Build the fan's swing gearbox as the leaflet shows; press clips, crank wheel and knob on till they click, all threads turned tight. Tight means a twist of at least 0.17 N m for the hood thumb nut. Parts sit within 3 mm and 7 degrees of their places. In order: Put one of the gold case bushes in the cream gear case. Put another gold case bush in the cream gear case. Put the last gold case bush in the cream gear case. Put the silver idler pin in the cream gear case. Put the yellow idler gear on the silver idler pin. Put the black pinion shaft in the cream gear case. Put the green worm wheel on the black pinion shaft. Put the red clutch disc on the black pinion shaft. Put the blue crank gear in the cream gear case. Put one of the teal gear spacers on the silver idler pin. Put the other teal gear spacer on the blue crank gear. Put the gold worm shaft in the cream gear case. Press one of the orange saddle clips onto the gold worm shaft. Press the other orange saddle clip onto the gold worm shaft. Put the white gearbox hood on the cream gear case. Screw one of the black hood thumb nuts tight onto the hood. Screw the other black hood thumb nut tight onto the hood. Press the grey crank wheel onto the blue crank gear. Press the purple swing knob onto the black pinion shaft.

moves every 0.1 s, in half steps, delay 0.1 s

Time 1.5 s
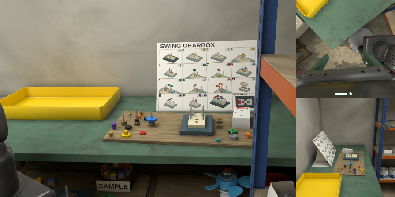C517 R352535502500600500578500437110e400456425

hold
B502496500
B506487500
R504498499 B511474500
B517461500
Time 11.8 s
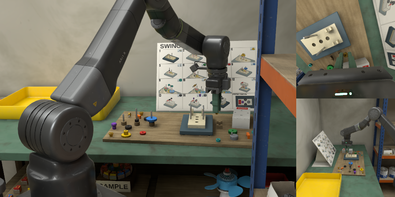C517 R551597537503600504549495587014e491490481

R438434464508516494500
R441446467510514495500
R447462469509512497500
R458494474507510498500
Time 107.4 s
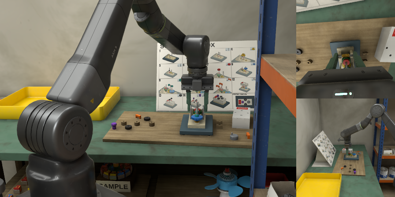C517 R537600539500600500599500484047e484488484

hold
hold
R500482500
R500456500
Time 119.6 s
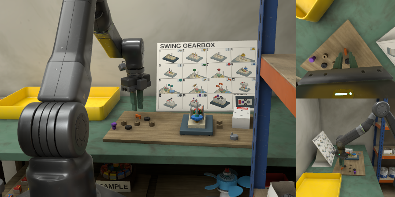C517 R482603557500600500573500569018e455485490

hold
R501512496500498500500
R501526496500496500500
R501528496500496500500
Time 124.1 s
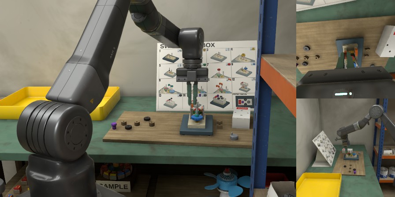C517 R532595541498599487599500483006e482490487

hold
R499500496
R499500496
R498500493502500501500
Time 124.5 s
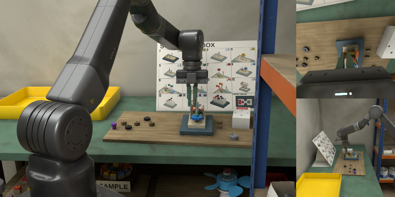C517 R532596541498599487599500483006e482490487

R497500495506500500500
R499500496513500498500
R499504496516500496500
R501506498516500496500
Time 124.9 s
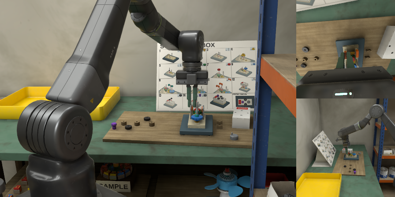C517 R532596541499600494599500483006e482487484

R501506498511500499500
hold
hold
R498510499
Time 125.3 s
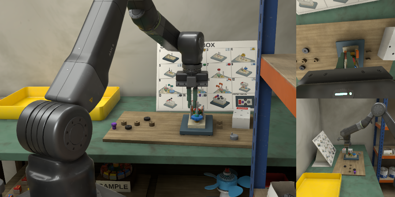C517 R532597541500600500599500483006e482486483

R498518499
R498524499
R498526499
R499528498
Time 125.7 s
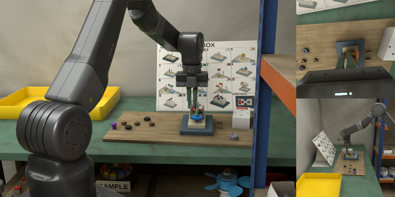C517 R532597541500600500599500483006e482486483

hold
hold
R499516498
R499506498
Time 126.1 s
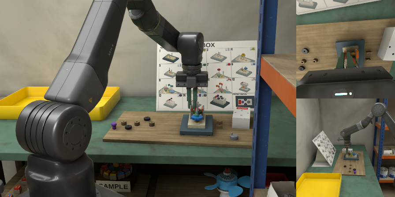C517 R532597541500600501599500484006e482486483

R499500498
R499496498
R499494498
hold
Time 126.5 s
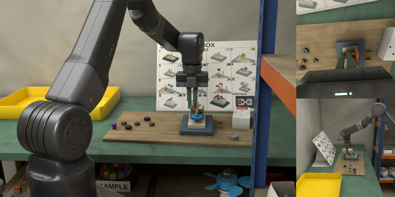C517 R532597541500600500599500483006e481486483

hold
R499496498
R498498499500500500510
R498498499500500500507
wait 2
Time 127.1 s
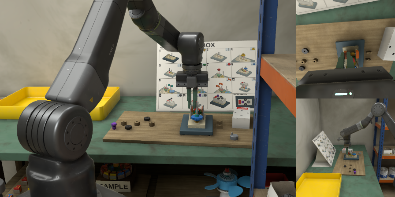C517 R532597541500600501599500483016e481486483

R501496498
R506482495
R516468495
R540476493500504500500
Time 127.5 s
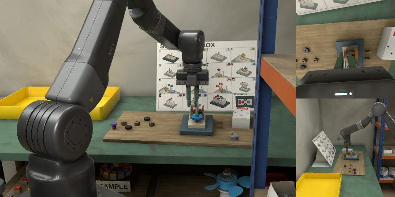C517 R534593540500600501599500483013e482485482

R563494492500506500500
R583506490500506500500
R591508488500506500540
R596510488500508500540
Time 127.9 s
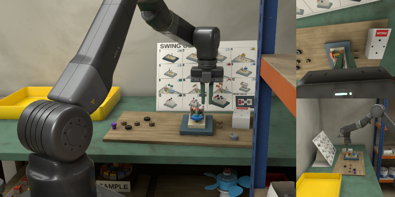C517 R550594539500600500598500479013e491491482

R596512488500508500540
R588510487500508500540
R574508489501506498524
R557504492501504498500
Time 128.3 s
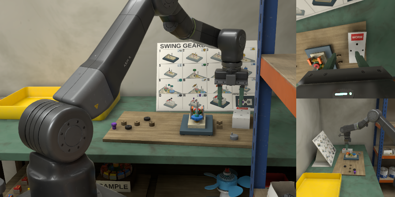C517 R569596536499600500596501474071e502500484

R542504494
R525506495500502500500
R511510497
hold
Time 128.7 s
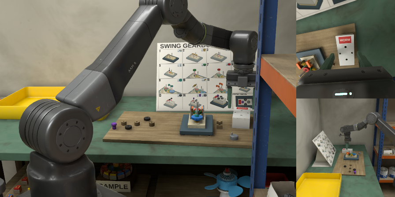C517 R576598535499600500596501472071e507505484

hold
hold
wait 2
R496500501
hold
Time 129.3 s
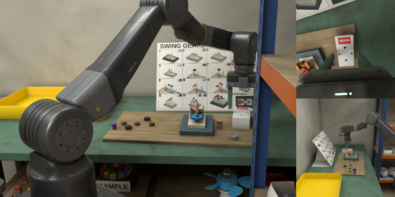C517 R576598536499600500596501472071e506505484

R498498499
hold
hold
R498518499
R499536498499502498500
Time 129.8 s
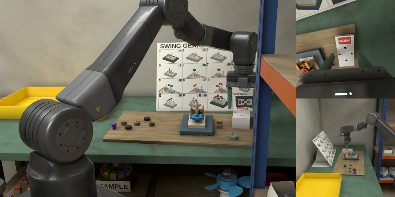C517 R576598536500600500596501472071e507506485

R499538498
R498526499
R498514499
hold
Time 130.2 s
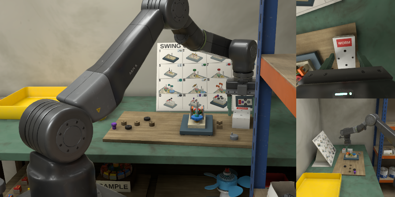C517 R576606536500600500596500471071e508508486

hold
R499498498500500500481
hold
hold
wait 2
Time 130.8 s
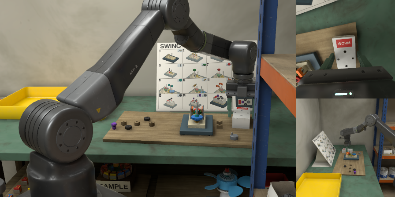C517 R576606536500600499596500471058e508508486

hold
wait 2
R496474499
R492450498
R472428496500498500500
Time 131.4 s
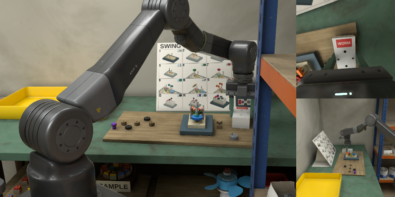C517 R576603536500600500596500471057e506505485

R448424492500496500500
R426434488500494500500
R410450485500492500500
R404458485500490500500
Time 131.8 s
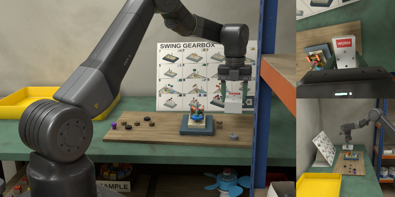C517 R563589534501600500597499475057e495491479

R404460485499492502500
R410464485499492502500
R419470485499494502500
R435482488500494500500
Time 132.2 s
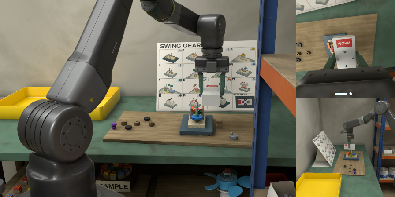C517 R544581531500600500598500481057e483479473

R452494492
R472508496
R489516496
R497516497
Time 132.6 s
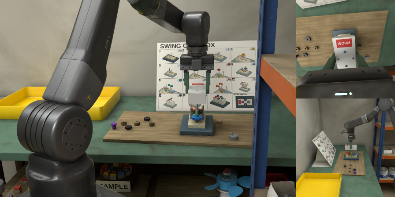C517 R535581530501600500599499483057e479477472

hold
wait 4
R501498498
hold
hold
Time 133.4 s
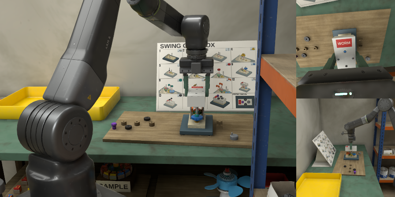C517 R535583529500600500599500483057e479477472

R501498498
hold
R499502498
R499520498
R498538499
R500546500
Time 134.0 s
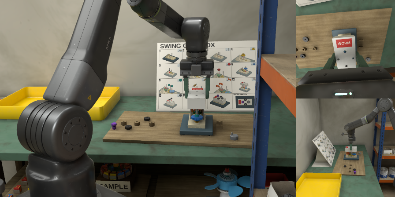C517 R535587529500600500599500483057e480478474

R501542498
R499530498502500501500
R499520498
R499510498
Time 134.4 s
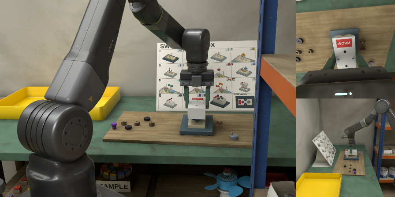C517 R535594529500600500599500483057e482481476

hold
hold
hold
R500508500
R500516500
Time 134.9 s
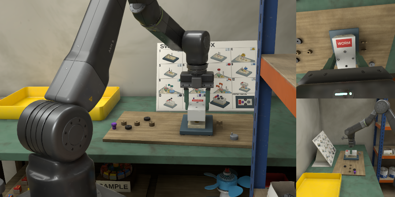C517 R535595529500600500599500483057e482481477

R499518498
R499512498
R498506499
hold
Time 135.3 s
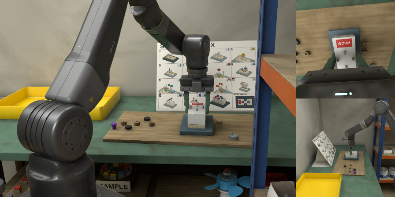C517 R535599529500600500599500483057e483483478

hold
hold
R501500498500500500510
R501500498500500500508
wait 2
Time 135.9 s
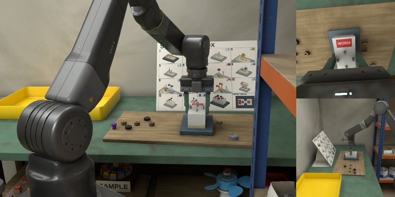C517 R535599529500600500599500483067e483483478

R498500499
hold
R499486498
R499462498
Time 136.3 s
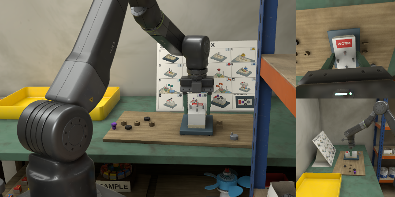C517 R535599529500600500599500483065e483483478

R496440499
R493424502500498500500
R481432507500492500500
R462456515500484500500
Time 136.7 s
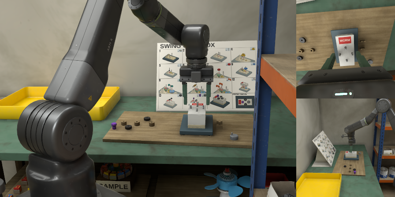C517 R534586530500600500599500484065e479477473

R442490524500478500500
R428520530500474500500
R419540534500470500468
R416546535500470500500
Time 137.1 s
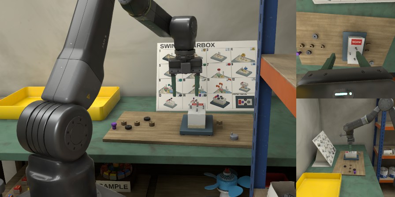C517 R521586536500600500600500501065e472477475

R418546535502470501500
R418546535501470502500
R421542532499472502500
R429538528500474500500
